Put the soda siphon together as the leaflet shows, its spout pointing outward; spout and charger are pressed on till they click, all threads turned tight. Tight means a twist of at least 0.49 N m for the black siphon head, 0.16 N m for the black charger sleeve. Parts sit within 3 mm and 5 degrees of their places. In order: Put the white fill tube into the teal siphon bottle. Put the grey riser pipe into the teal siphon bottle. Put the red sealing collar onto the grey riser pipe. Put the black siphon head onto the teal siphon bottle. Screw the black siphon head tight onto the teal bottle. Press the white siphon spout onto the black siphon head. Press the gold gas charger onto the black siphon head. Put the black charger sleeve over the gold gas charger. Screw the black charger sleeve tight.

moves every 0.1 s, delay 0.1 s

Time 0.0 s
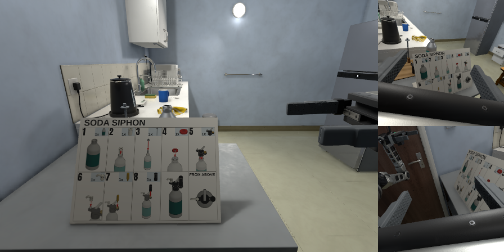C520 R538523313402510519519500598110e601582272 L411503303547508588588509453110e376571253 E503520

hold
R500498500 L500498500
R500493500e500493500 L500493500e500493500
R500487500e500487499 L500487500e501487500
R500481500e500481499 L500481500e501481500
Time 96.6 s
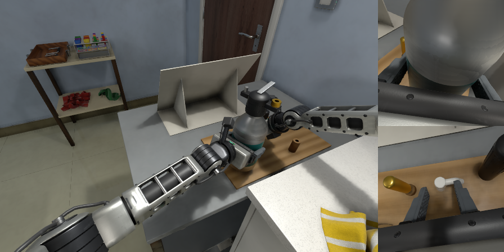C540 R559625388468575558588500548044e602546300 L547608355570534563567500426094e454585274 E485540

R496501508e493500506
R497501505e495499504
R499500502
hold
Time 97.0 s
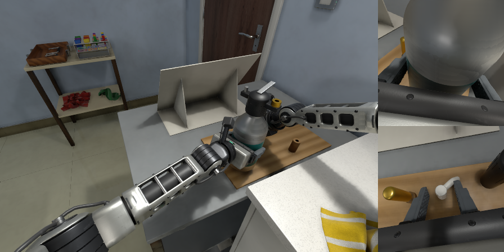C540 R558625390468575558588500548044e600546302 L547608355570534563567500426094e454584274 E485540

hold
R500500500500500500460
R500500500500500500460
R500500500500500500477
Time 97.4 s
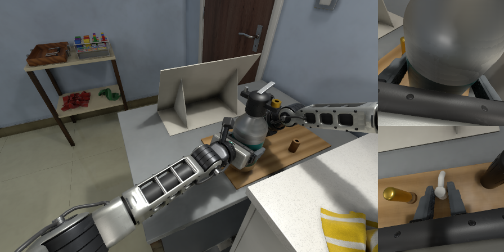C540 R558625390468575558588500548018e600546302 L547608355570534563567500426094e454584274 E485540

hold
R500498500
R501490501500499500500
R502479504
R505466510500497500500
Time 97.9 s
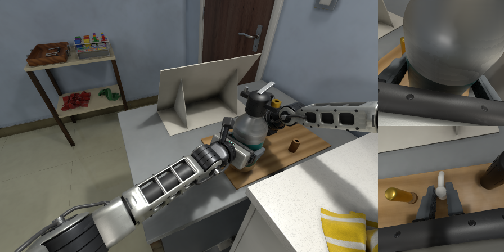C540 R558622390468575557587500549018e601545301 L547608355570534563567500426094e454584273 E485540

R506457513500494500500
R504451509500492500500
R500447502500491500500
R497445495500490500500
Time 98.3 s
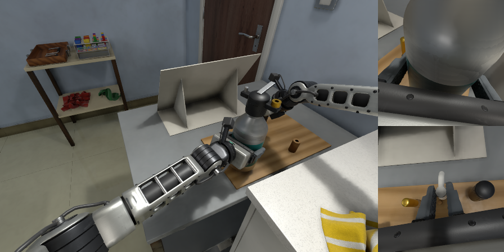C540 R560600394462575554581500558018e604540299 L547608355570534563567500426094e454584273 E485540

R494446490500489500500
R492448486500489500500
R489449482499489500500
R488451478499489500500
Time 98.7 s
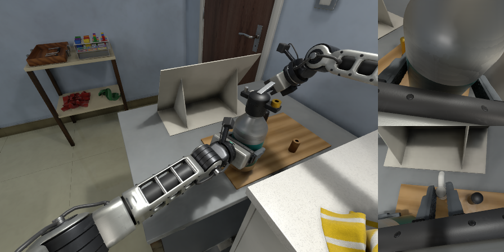C540 R558580390455575548572500569018e608534295 L547608355570534563567500426094e454584274 E485540

R486453474500489500500
R484458468500489500500
R482463464500490500500e509491487
R480473461499491500500e510493485
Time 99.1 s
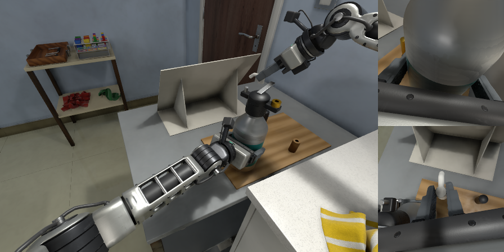C540 R551560377448575540560499580018e611530290 L547608355570534563567500426094e454585274 E485540

R480484460499492501500
R484494467499494501500
R489501477
R494503489500499500500
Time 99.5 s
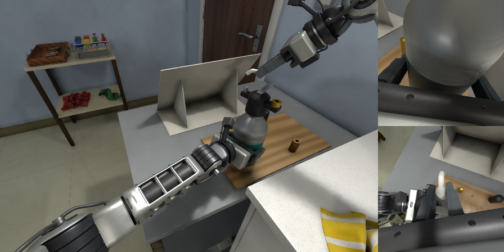C540 R544554362444575534552500585018e615530285 L547608355570534563567500426094e454584274 E485540

R498502497500499500500
hold
hold
R495500501501504500500
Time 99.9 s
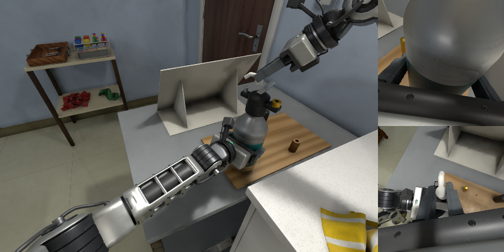C540 R543555360443575534551500586018e615530285 L547608355570534563567500426094e454585273 E485540

R490501502502509501500
R487502503503512501500
R487502503503512502500
R489503502503509502500
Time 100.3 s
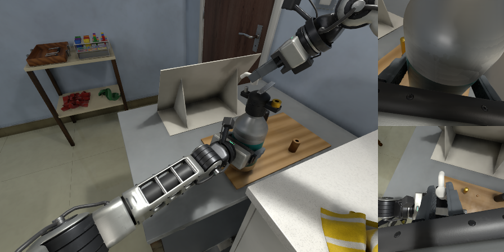C540 R539556361448574543562498578018e615530286 L547608355570534563567500426094e454584274 E485540

R494505501502505501500
R498506500
R500507500
R500508500
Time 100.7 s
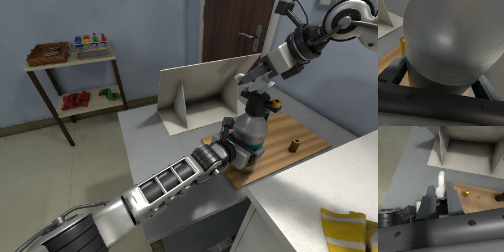C540 R536558362450572548567497574018e615530286 L547608355570534563567500426094e454585273 E485540

R500508500
R500509500
hold
hold
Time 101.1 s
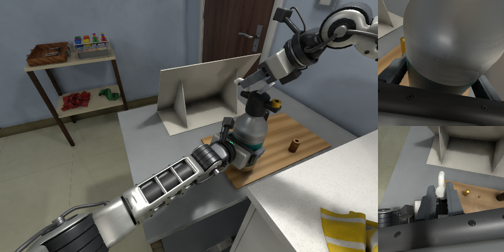C540 R536560362450572548567497574018e615531285 L547608355570534563567500426094e454585273 E485540

R500499500
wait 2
R500503500
R500506500
R500508500
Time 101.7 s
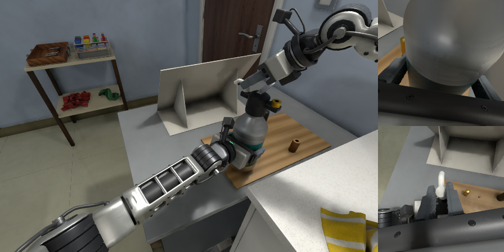C540 R536561362450572548567497574018e615531285 L547608355570534563567500426094e454584274 E485540

R500510500
R500512500
R500514500
R500514500
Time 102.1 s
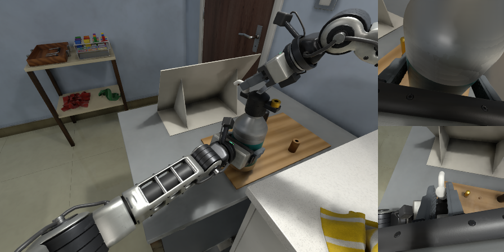C540 R536561362449570549567497574018e615532285 L547608355570534563567500426094e454584274 E485540

hold
hold
R500510500497501498500
R500505500
R500502500
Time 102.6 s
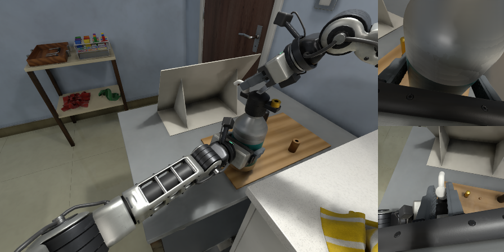C540 R536561362449571549567498574018e615532285 L547608355570534563567500426094e454584274 E485540

R500498500
hold
hold
R500497500500500500518
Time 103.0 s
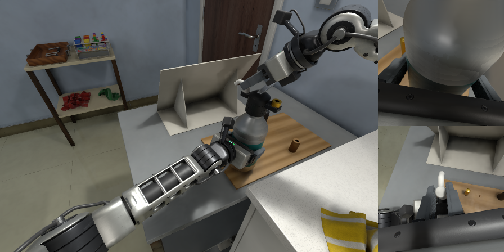C540 R536561362450572548568498574018e615531285 L547608355570534563567500426094e454584273 E485540

hold
hold
R500501500
R500500500
R500491501
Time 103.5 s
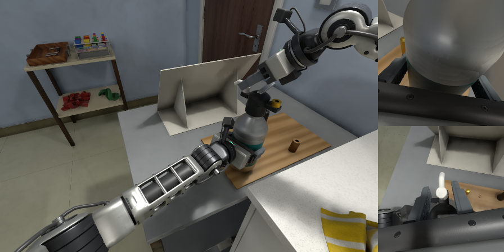C540 R536560362450572548568498574036e615531285 L547608355570534563567500426094e454584274 E485540

R501482506500499500500
R504482523500496499500e490490513
R507489540499494499500
R510501548499492500500
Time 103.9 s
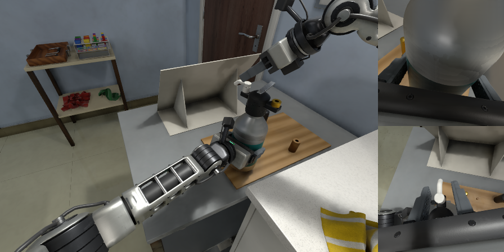C540 R537554369449573546565498576036e610527291 L547607355570534563567500426094e454585274 E485540

R512515546499490500510
R513530538500489499500
R512542528499489499500
R511550516499489499500
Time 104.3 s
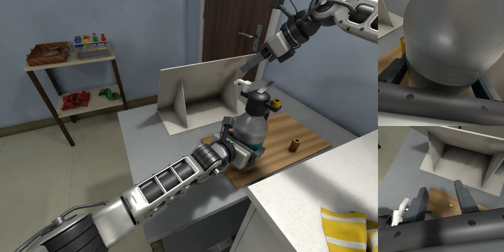C540 R542562386443574536552499585046e601531302 L547607355570534563567500426094e454585273 E485540

R509554506500489499500
R507555498500489499500
R505554492499490499500
R503552487499491499500
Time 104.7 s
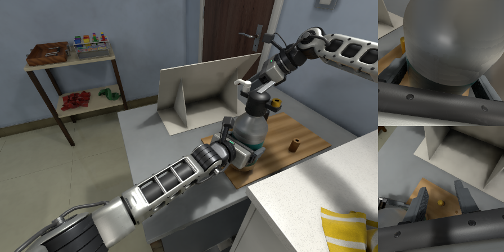C540 R546585388438575525537500593046e597540305 L547607355570534563567500426094e454584273 E485540

R502547486500492499500
R501536487500494499500e500510499
R501524491500497499500
R500511495
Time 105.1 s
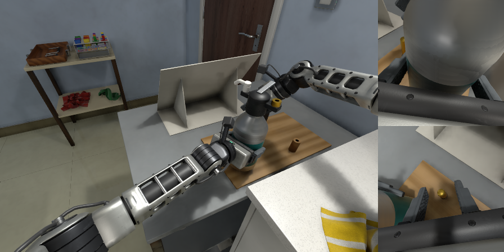C540 R546603383437576518527500596046e597546304 L547607355570534563567500426094e454584274 E485540

R500504498
hold
hold
R495508501
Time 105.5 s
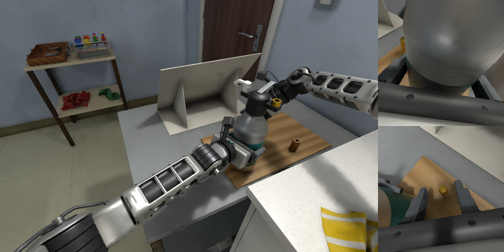C540 R547605382437576518527500596046e598546304 L547607355570534563567500426094e454584274 E485540

R491517503500499500500
R492525502
R496527501500500500500
R499523500
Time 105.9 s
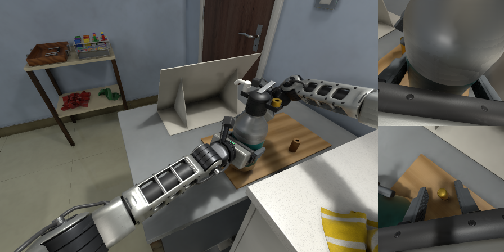C540 R544616383437576517527500596046e593551306 L547607355570534563567500426094e454584274 E485540

R500516500
R500508500
R500502500500500500460
R500500500500500500460
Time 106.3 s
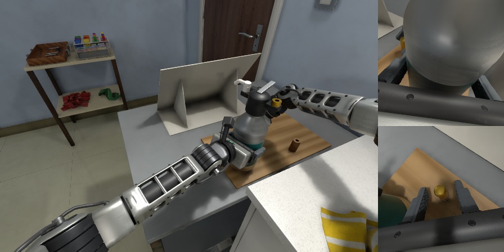C540 R544619383437576517527500596022e592553307 L547607355570534563567500426094e454584274 E485540

R500500500500500500463
hold
R501499500
R503491499500501500500
R507481498500502500500
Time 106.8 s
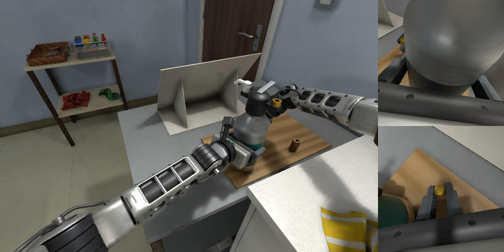C540 R544617383437576518527500596017e593552306 L547607355570534563567500426094e454584273 E485540

R519473495500506500500
R529467492500511500500
R532462488500514500500
R529459484500515500500
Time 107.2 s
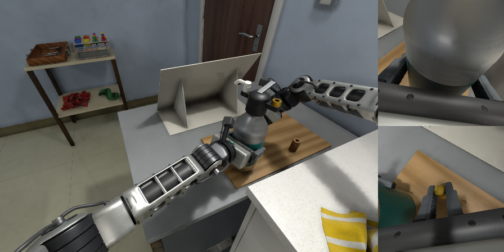C540 R553606380440576525538500592017e606544297 L547607355570534563567500426094e454584274 E485540

R524458480500517500500
R520457477499519500500
R515457475499520501500
R510457473500520501500
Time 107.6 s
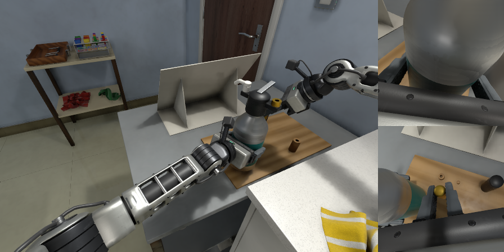C540 R563587371449576540562499579017e618537280 L547607355570534563567500426094e454584274 E485540

R506457471500520500500
R502457470499520500500
R498459469499520500500
R495460468499520500500
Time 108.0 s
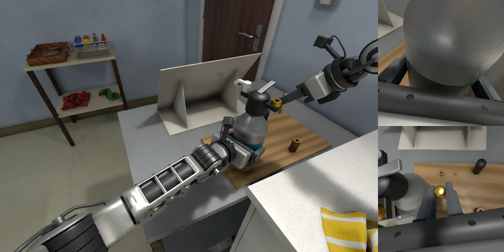C540 R565567357465576555584499554017e623536267 L547607355570534563567500426094e454584274 E485540

R491462467499519501500
R487464466500517501500
R482468467500515500500
R479474471499513500500
